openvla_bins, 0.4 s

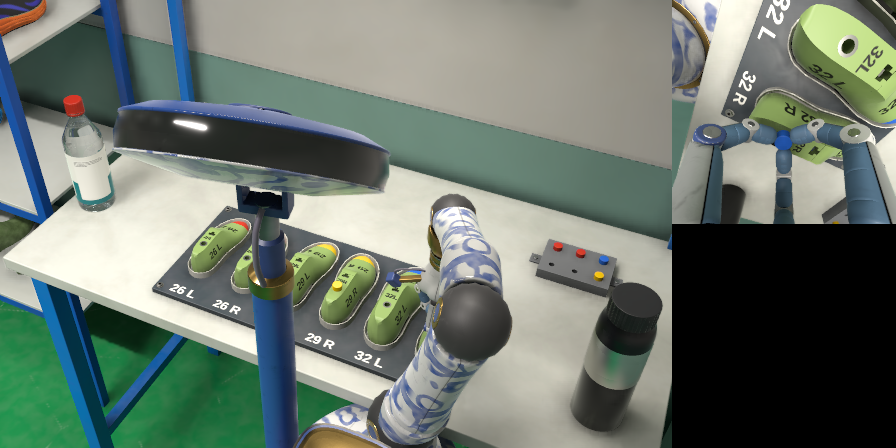R 188 179 1429, 0 76 65, 43 -58 69, 18, tips 0 -17 132, 14 8 132, -15 9 132. Base. Camera 1156, 1 -76 -65

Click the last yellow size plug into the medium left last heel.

129 124 124 128 128 128 43 128 126 128 130 129 128 127 129 129 128 128 128
